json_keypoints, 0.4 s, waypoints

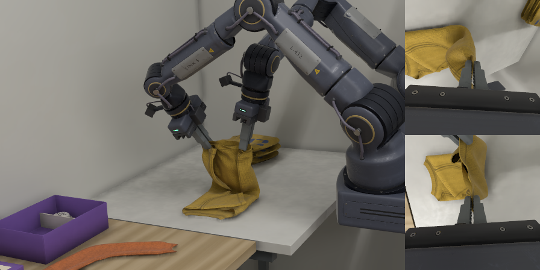R 415 102 936, 26 -3 -97, 1 -100 4, 4. L 519 110 934, -25 -53 -81, 1 -84 55, 3. Base. Camera -308 1589 1362, 48 -85 -23, -87 -48 -5
{"right": {"points": [384.4, 106.2, 1051.6, 415.2, 114.1, 935.3, 415.6, 90.6, 936.2]}, "left": {"points": [549.8, 173.7, 1030.7, 519.5, 100.3, 940.0, 519.3, 119.9, 927.2]}, "base": [0.0, 0.0, 0.000]}

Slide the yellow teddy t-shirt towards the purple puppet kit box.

{"right": {"points": [383.9, 124.9, 1068.1, 414.9, 134.6, 952.1, 415.0, 113.9, 952.2]}, "left": {"points": [549.5, 203.9, 1040.6, 519.5, 124.0, 955.6, 519.4, 139.9, 943.1]}}
